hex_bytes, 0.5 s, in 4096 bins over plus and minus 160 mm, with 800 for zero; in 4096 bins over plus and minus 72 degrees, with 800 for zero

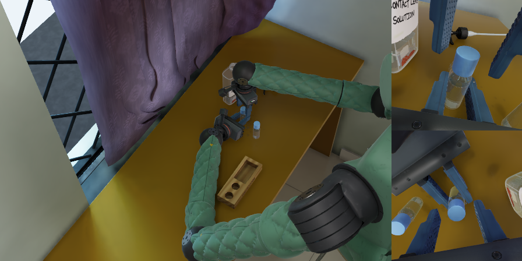R 93 1772 1332, 0 100 0, -51 0 86, 48. L 95 1828 1335, 62 31 72, 76 0 -65, 24. Base. Camera 1860, -4 82 57, 100 5 0

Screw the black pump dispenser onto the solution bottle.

52A7895818237B59AD8FC7FC8057FF8018037FD795800800800
